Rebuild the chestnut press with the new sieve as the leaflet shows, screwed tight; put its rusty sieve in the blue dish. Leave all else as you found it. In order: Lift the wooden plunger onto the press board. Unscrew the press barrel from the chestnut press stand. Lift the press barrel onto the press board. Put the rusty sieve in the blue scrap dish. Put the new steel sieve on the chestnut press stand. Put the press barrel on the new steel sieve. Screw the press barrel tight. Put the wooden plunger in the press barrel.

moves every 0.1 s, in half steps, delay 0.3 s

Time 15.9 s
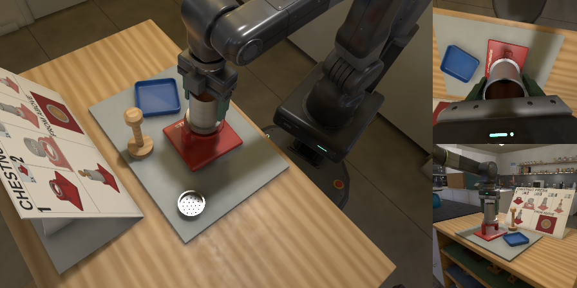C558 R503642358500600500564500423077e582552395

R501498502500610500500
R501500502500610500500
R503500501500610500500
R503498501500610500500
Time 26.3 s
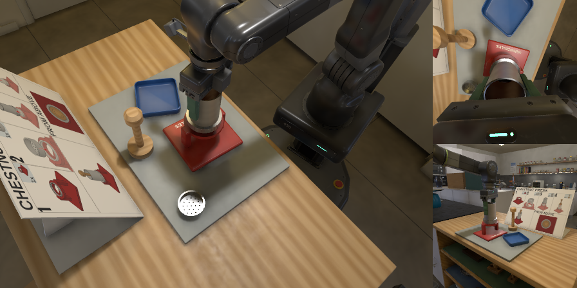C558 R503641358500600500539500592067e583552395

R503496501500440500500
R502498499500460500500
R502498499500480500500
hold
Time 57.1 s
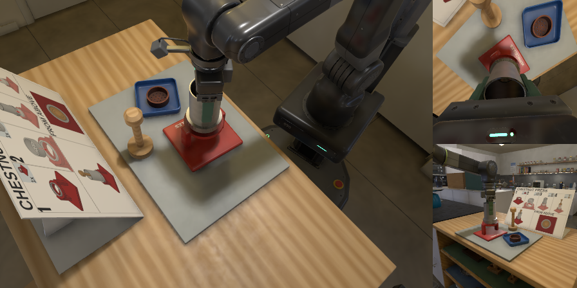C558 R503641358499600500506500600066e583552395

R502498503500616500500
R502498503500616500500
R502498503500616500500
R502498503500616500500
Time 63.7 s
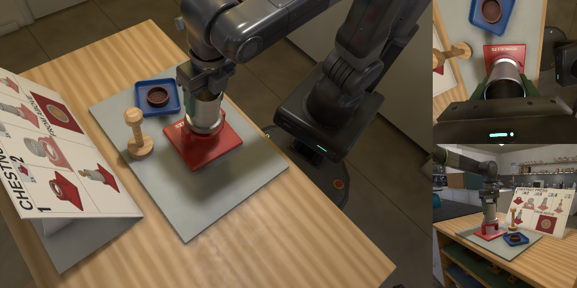C558 R503641358500600500589500546065e583552395

R503498501500614500500
R501498502500614500500
R501498502500614500500
R503498501500614500500
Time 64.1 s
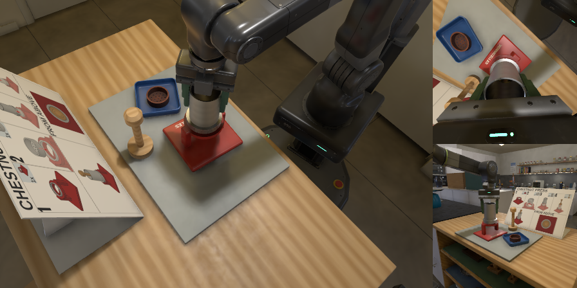C558 R503641358500600500593500463065e583552395

R503498501502614499500
R503498501502614499500
R503498501502614499500
R501498502502614499500
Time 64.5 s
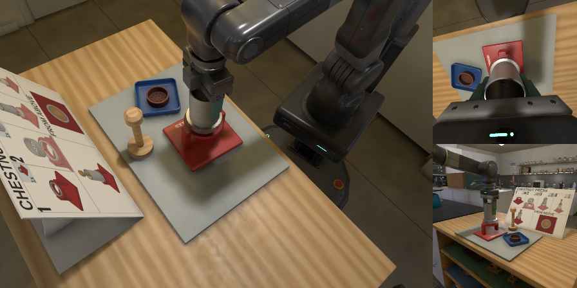C558 R503641358500600500533500406065e583552395

R501498502502614499500
R501498502502614499500
R503498501499614498500
R503498501499606498500
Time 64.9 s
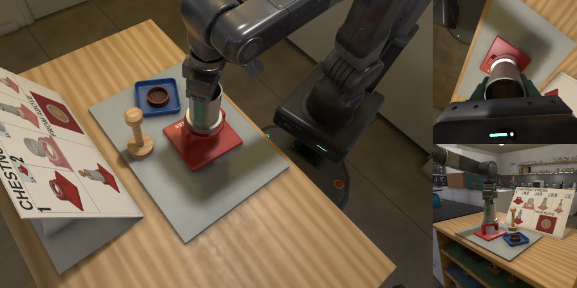C558 R503641358500600500451500413065e583552395

R501498502499592498500
R501498502499572498500
R503498501499550498500
R503498501499530498500
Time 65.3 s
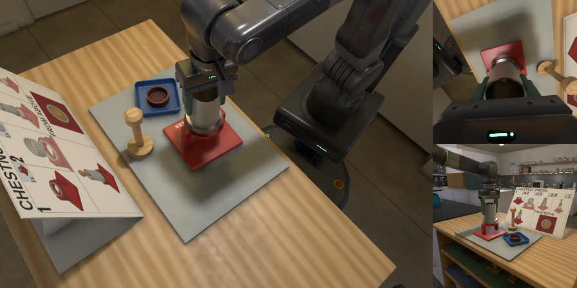C558 R503641358500600500404500472065e583552395

hold
hold
hold
hold
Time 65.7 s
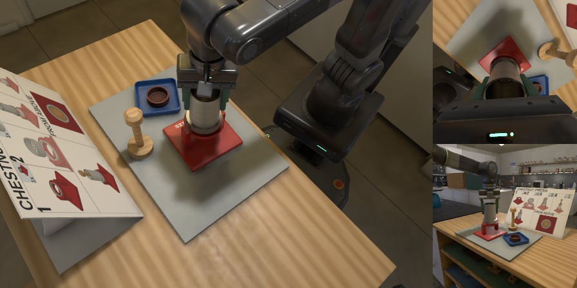C558 R503641358500600500400500497065e583552395

hold
hold
hold
R504496502499500498512
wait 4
R502500499
R502500499500484500500
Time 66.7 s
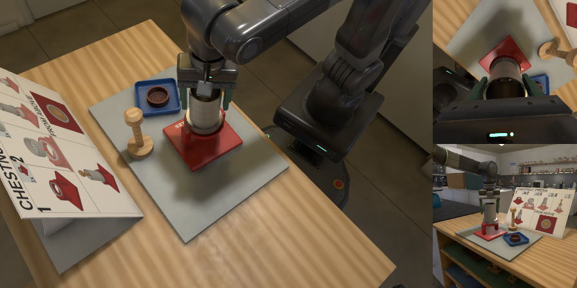C558 R503641358500600500400500497077e583552395

R503500501500452500500
R501500502500424500500
R501498502500404500500
R501498502500394500500
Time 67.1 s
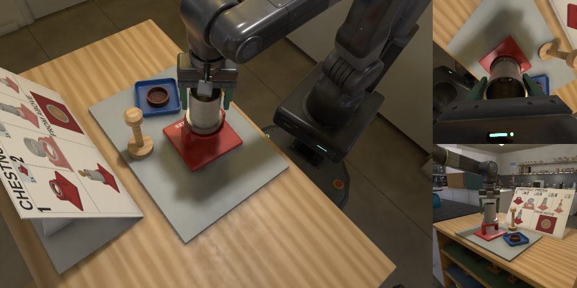C558 R503641358501600500401501488077e583552395

R503498501500390500500
R502500499500390500500
R500500500500390500500
R501500502500390500500
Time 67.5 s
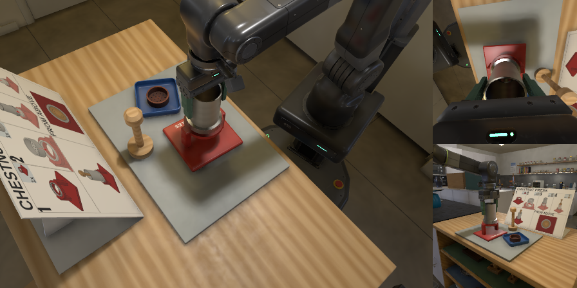C558 R503641358501600500434501425077e583552395

R501498502500390500500
R503498501500390500500
R503500501500390500500
R503500501500390500500
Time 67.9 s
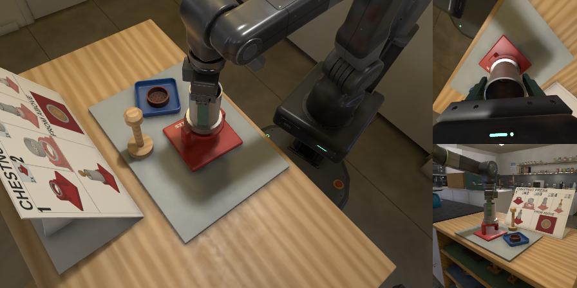C558 R503641358500600501510501401077e583552395

R500498500500390500500
R500498500500390500500
R501500502500390500500
R503500501500392500500
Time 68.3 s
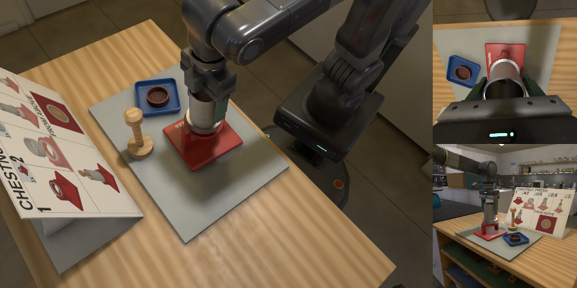C558 R503641358500600501580501440077e583552395

R503498501500398500500
R503498501500416500500
R501500502498442501500
R500500500498468501500
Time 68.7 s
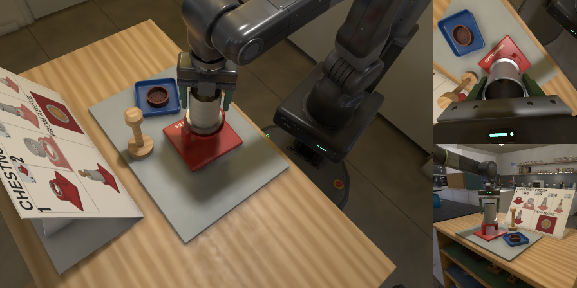C558 R503641358500600501599500516077e583552395

R500498500500488500500
hold
hold
hold
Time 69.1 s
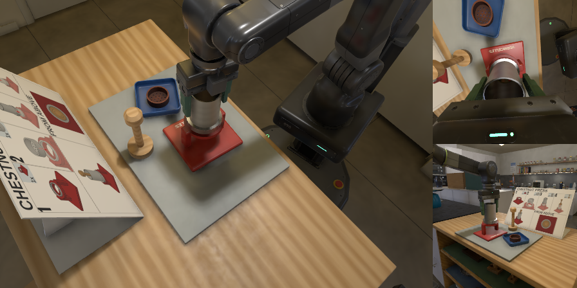C558 R503641358499600500586501552077e583552395

R503500501500500500460
R503500501500500500460
R503498501500500500460
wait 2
R504500502500500500490
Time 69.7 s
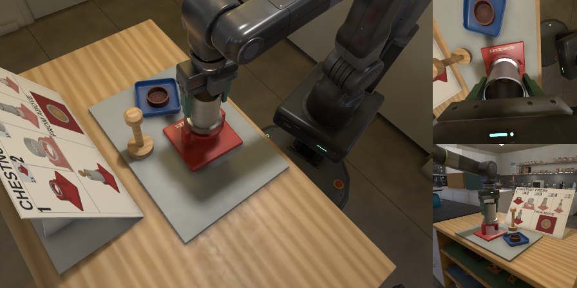C558 R503641358500600500586500552077e583552395

R503500501500510500490
R503500501500526500490
R503500501500548500500
R501500502500566500500
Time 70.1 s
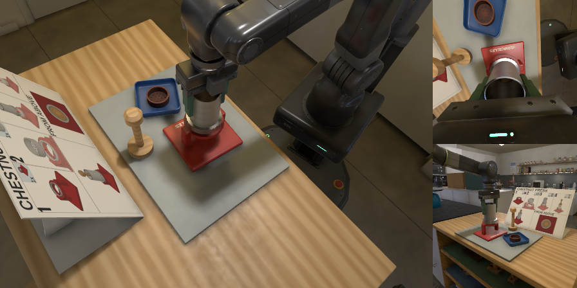C558 R503641358500600500587500549066e583552395

R501500502500582500500
R501500502500596500500
R503500501500604500500
R503500501500606500500
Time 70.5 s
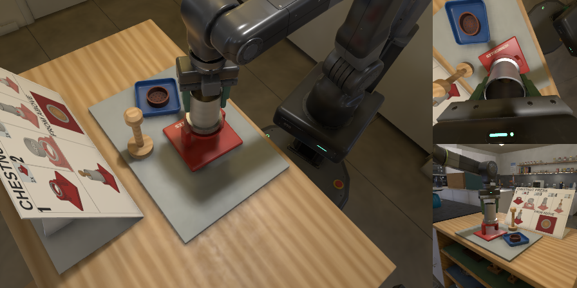C558 R503641358500600500600500505066e583552395

R503500501500606500500
R503500501500606500500
R503500501500606500500
R503500501500606500500
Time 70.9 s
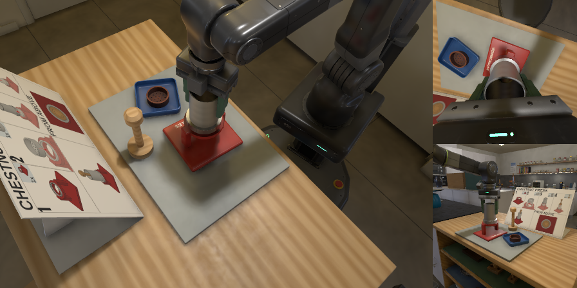C558 R503641358500600500574500433066e583552395

R503500501500606500500
R503500501500606500500
R503500501500606500500
R503500501500606500500
